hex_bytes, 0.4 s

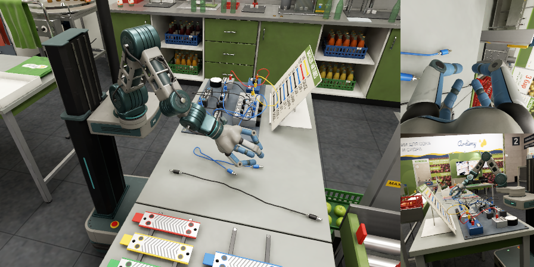R 187 632 748, 82 58 -3, 38 -58 -72, 35, tips 0 -27 157, 27 0 157, 0 27 157, -27 0 157. Base. Camera 1584, 0 59 81, 100 1 0

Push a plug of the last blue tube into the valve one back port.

78975275D74A74A8B3C6F800800800800800800800800800800800800800800800
